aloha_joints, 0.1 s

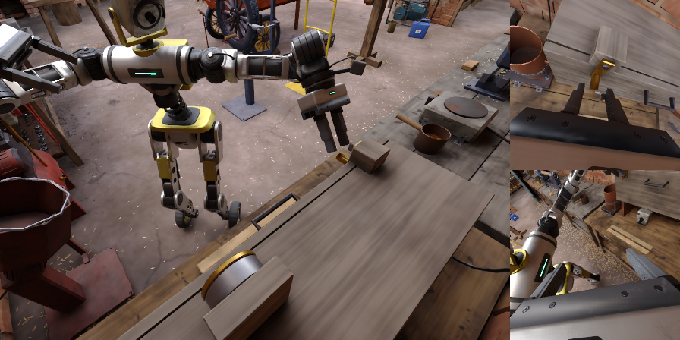R joints 91 31 -41 92 -52 93 -20, 366 -44 1310, -23 79 -56, 97 22 -10, 110. L joints 59 88 -27 96 -114 89 49, 436 583 1189, 55 37 -75, 70 -70 17, 38. Torso joints 433. Camera 860 452 1550, -67 -9 -73, -10 99 -3
[1.038, 1.532, -0.477, 1.671, -1.991, 1.546, 0.859, 0.34, 1.594, 0.542, -0.713, 1.597, -0.901, 1.615, -0.348, 1.00, 0.433]

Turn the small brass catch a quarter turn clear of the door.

[1.004, 1.519, -0.502, 1.634, -2.008, 1.478, 0.853, 0.34, 1.594, 0.542, -0.713, 1.598, -0.901, 1.615, -0.348, 1.00, 0.433]
